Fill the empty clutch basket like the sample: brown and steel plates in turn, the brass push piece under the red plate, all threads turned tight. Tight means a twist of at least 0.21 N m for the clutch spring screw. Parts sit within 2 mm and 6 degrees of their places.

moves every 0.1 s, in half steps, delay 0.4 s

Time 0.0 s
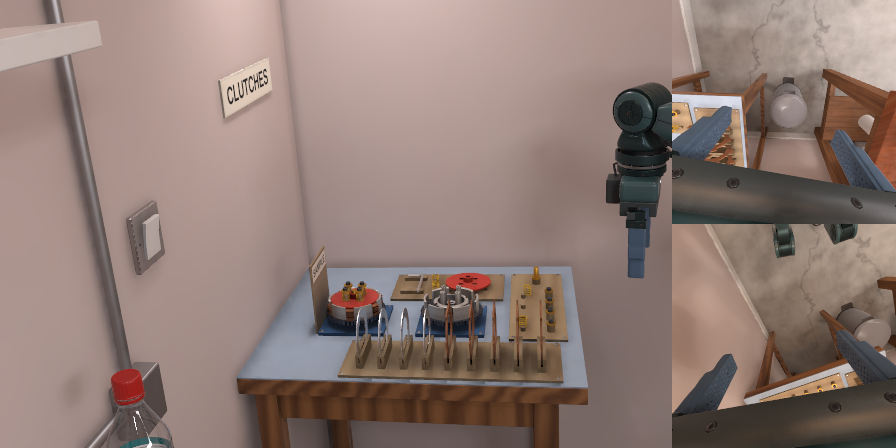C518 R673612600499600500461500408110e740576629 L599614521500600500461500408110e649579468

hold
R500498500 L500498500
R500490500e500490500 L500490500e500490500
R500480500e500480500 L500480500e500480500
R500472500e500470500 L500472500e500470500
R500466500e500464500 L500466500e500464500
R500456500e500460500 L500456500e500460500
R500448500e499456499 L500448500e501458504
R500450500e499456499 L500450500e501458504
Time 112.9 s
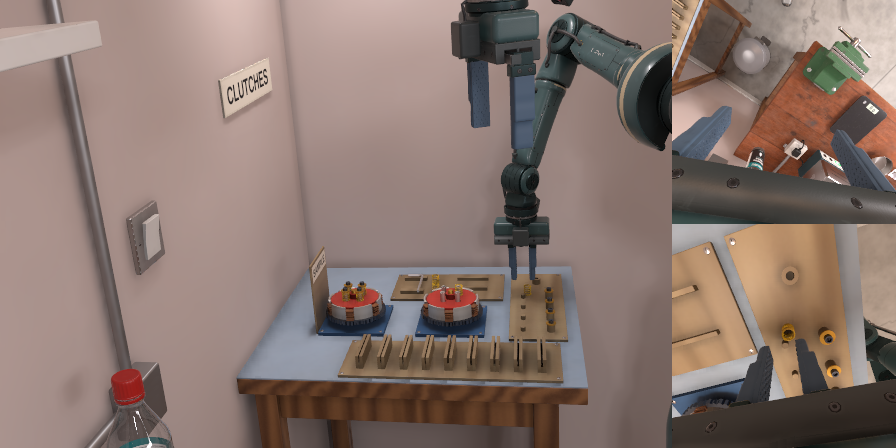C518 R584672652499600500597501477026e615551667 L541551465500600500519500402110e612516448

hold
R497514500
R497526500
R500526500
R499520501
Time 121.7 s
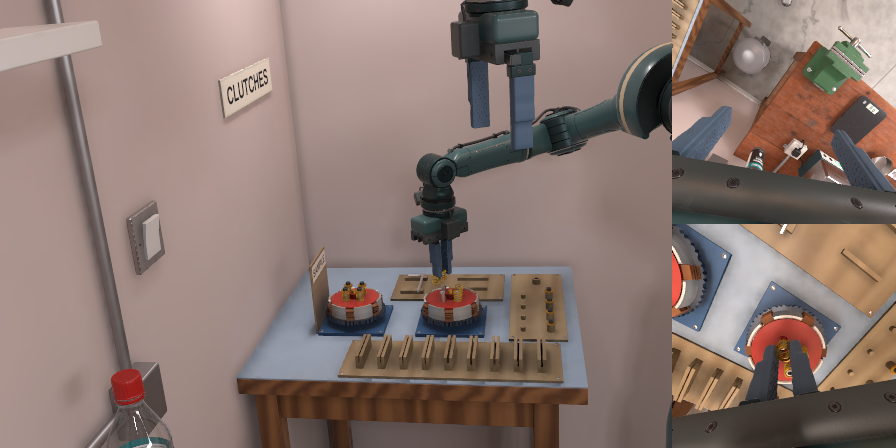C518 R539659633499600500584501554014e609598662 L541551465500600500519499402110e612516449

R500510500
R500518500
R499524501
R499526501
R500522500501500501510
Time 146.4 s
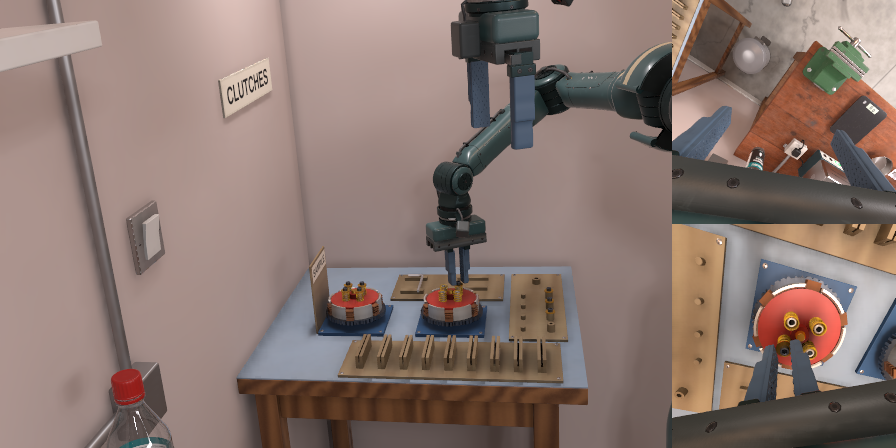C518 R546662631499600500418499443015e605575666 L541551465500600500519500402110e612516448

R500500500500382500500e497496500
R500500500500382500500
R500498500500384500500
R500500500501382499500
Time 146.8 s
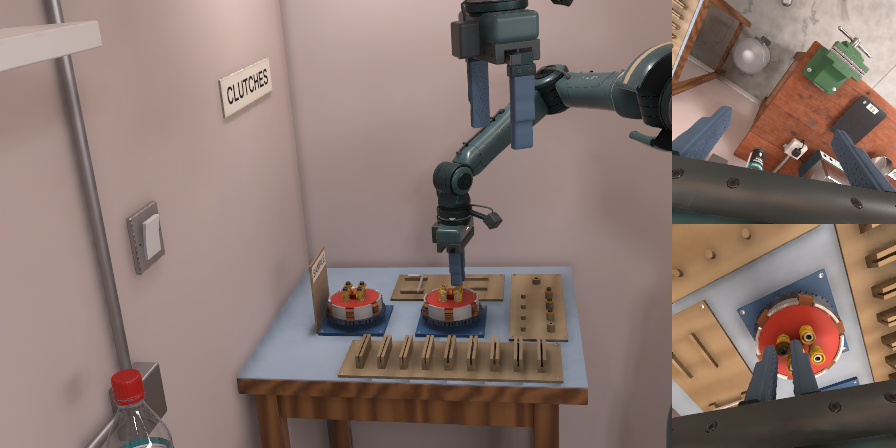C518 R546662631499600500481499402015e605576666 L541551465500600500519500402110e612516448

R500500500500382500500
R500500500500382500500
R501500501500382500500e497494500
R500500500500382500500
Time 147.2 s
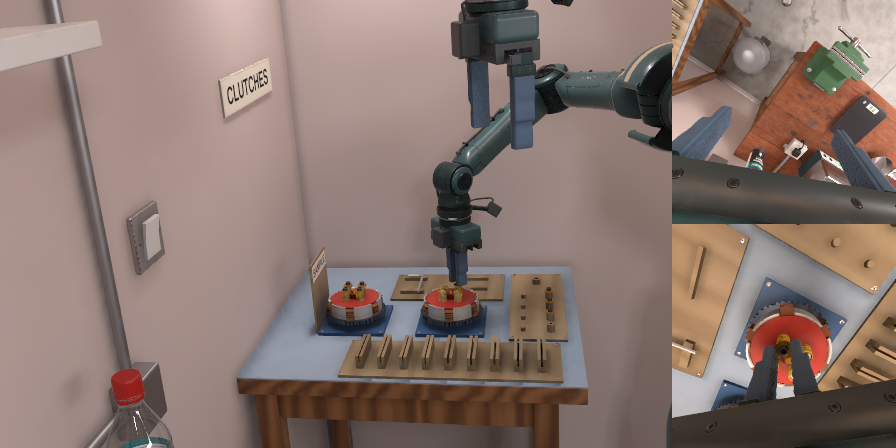C518 R546662631499600500564501423015e604575666 L541551465500600500519500402110e612516448

R497500500500382500500
R500502500500382500500
R501500501500382500500
R501498501500382500500
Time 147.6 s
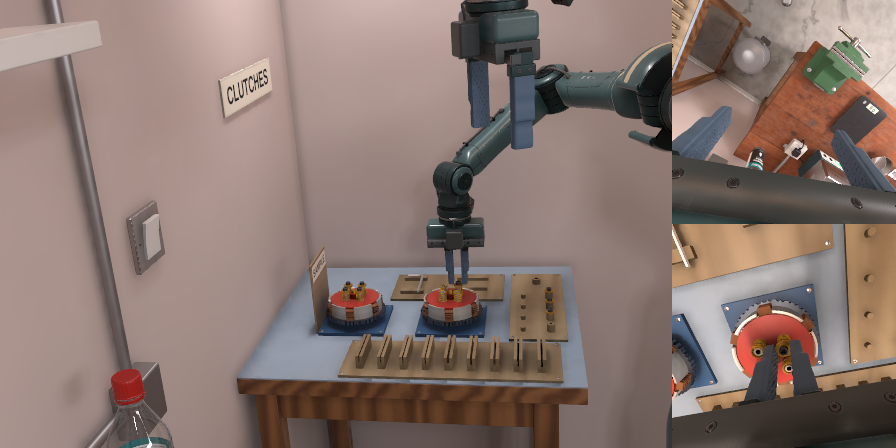C518 R546662631498600500599502513015e604575666 L541551465500600500518500402110e612516448

R500500500500382500500
R500502500500382500500
R500502500500398500484e494494500
R500502500500480500500
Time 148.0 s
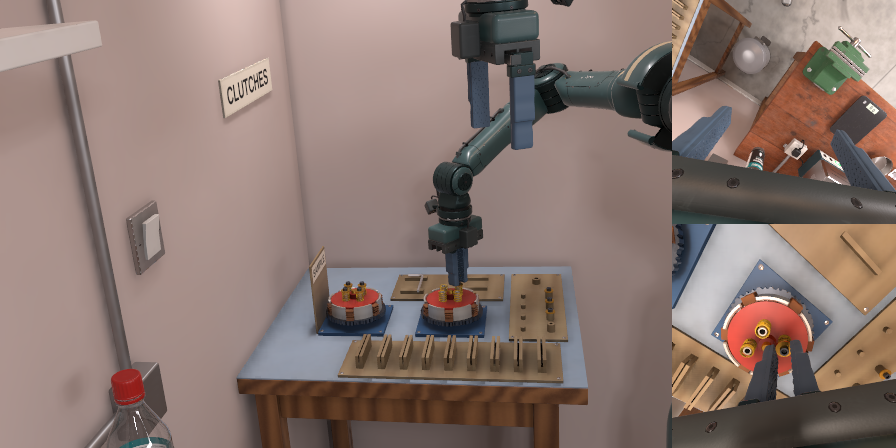C518 R546662631498600500553501585015e605575666 L541551465500600500519500402110e612516448

R499500499500570500500
R500500500500610500500
R500500500500616500500
R500500500500620500500
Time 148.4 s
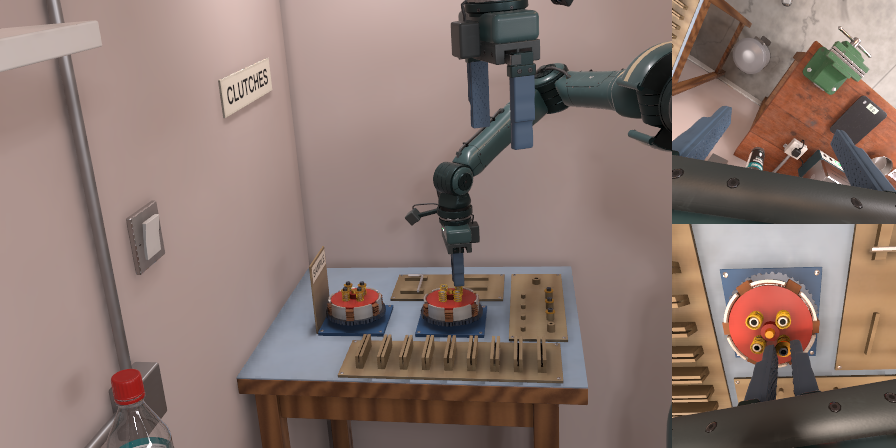C518 R546663631498600500497500600009e604574666 L541551465500600500519500402110e612516448

R500500500500620500500
R500500500500618500500
R500500500500618500500
R500500500500618500500e497496500
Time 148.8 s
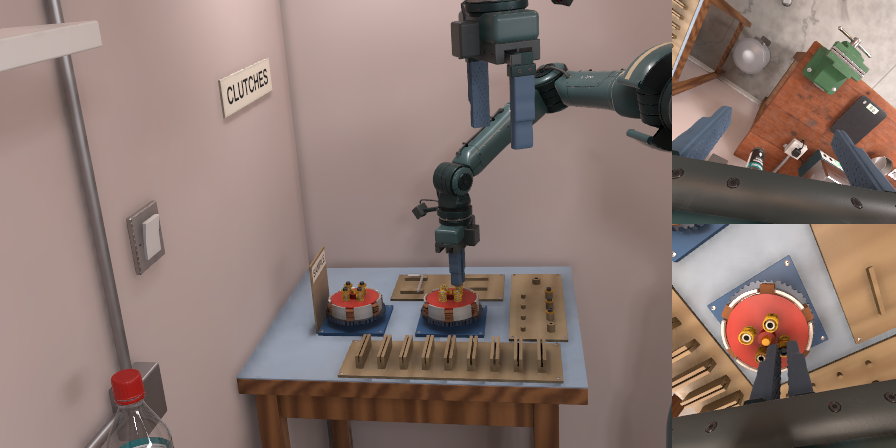C518 R546663631499600500566501575008e604575666 L541551465500600500519500402110e612516448

R500502500500618500500
R500502500500618500500
R500502500500618500500
R500502500500618500500
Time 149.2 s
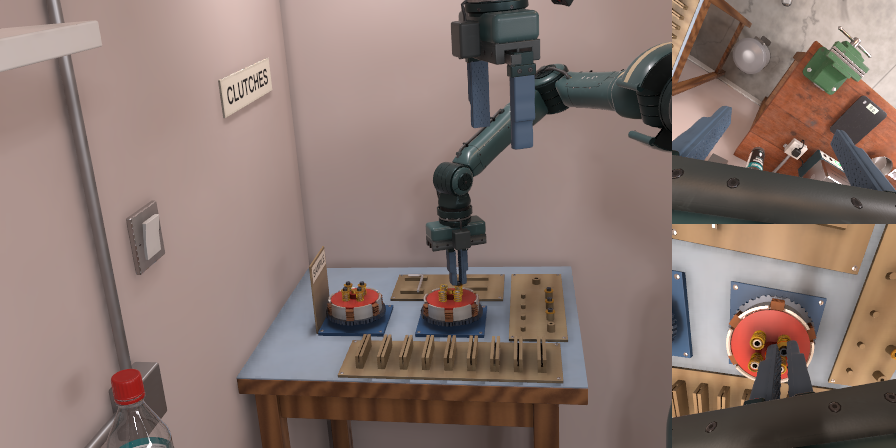C518 R546663631498600500599501485008e604575666 L541551465500600500518500402110e612516448

R500502500500618500500
R500502500500620500500
R500502500500618500500e493496498
R500502500500618500500
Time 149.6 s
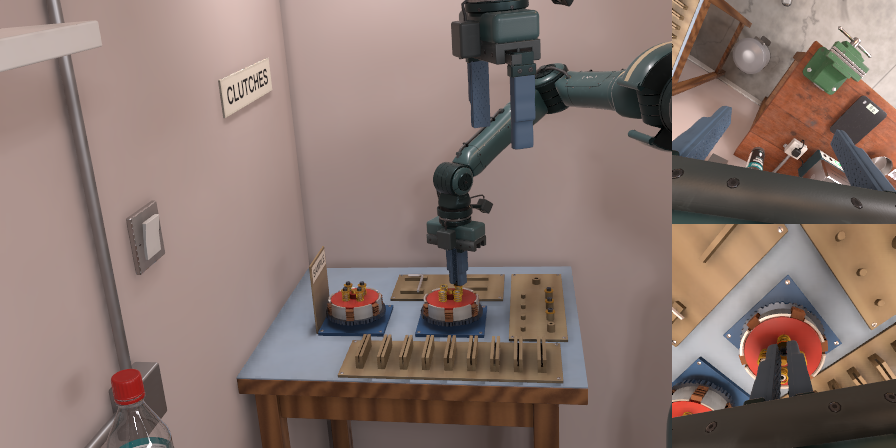C518 R546663631499600500551501414008e605575666 L541551465500600500518500402110e612516448

R500502500500618500500
R500502500500618500500
R500502500500618500500
R500502500500618500500
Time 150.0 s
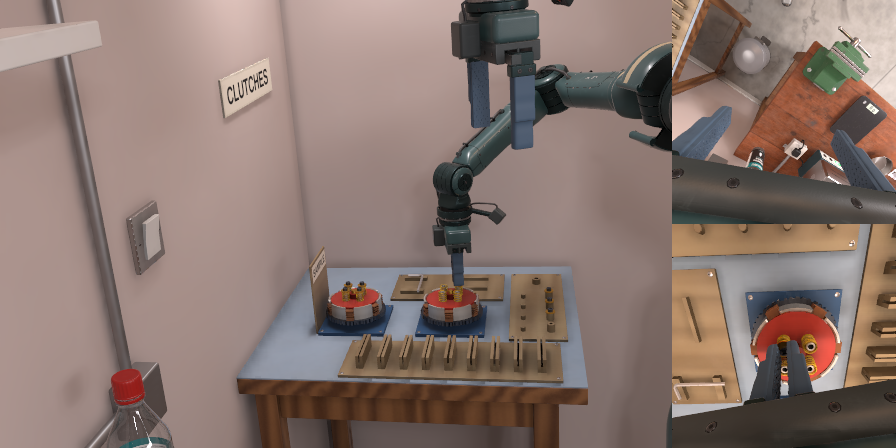C518 R546663631499600500465500406008e604575666 L541551465500600500519500402110e612516448

R500502500500618500500
R500502500500618500500
R500502500500602500510
R500500500500520500507
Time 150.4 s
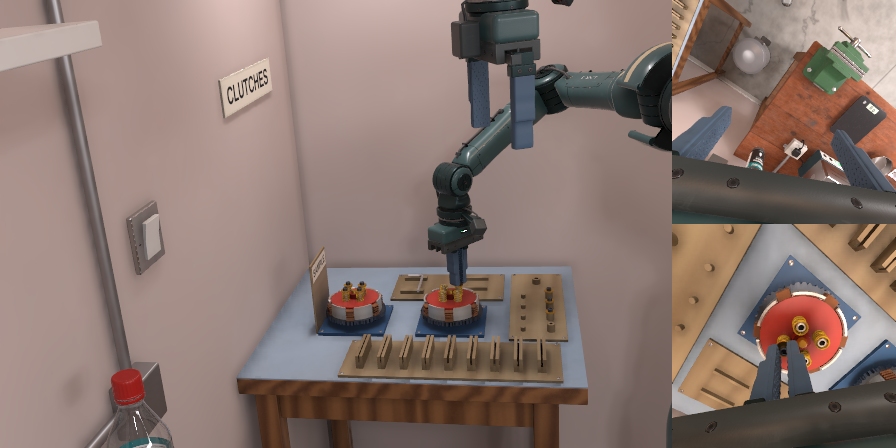C518 R546663631499600500409499457008e604576666 L541551465500600500519500402110e612516448

R500500500500432500500e497494500
R500498500500390500500
R499498499499382501500
R500500500500382500500
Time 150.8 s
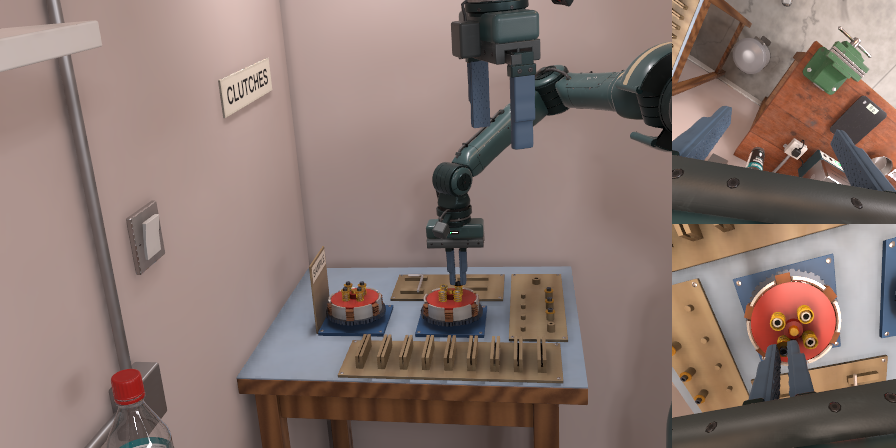C518 R546663631499600500403499525015e605576666 L541551465500600500519500402110e612516448

R500500500500382500500
R500500500500382500500
R500500500500380500500
R500500500500382500500e494492500
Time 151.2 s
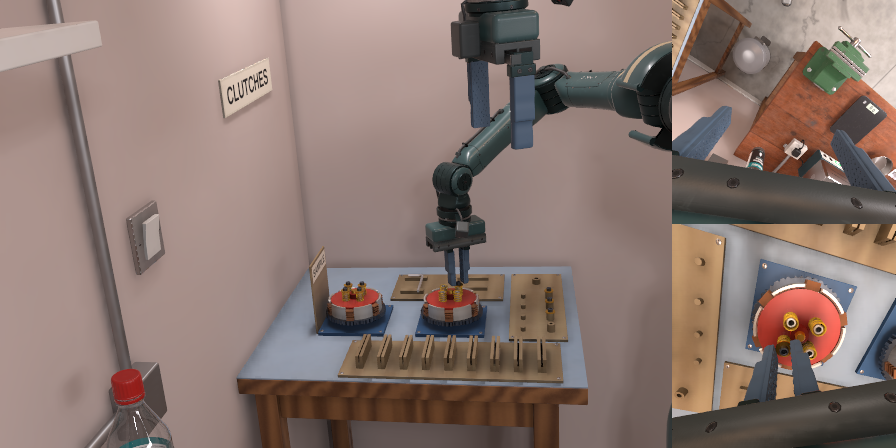C518 R546663631499600500417499444015e605575666 L541551465500600500519500402110e612516448

R500500500500382500500
R499498499500382500500
R501500501501382499500
R500500500500382500500
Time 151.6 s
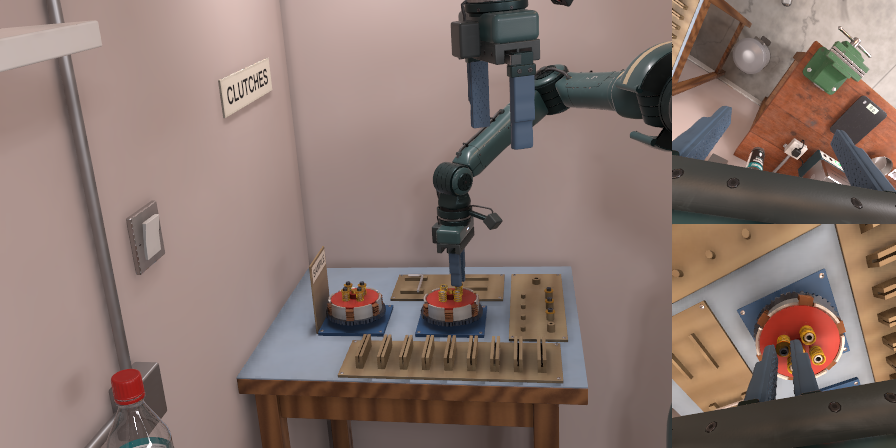C518 R546663631499600500481500402015e604575666 L541551465500600500519500402110e612516448

R500500500500382500500
R500500500500382500500
R500500500500382500500
R499500501500384500500
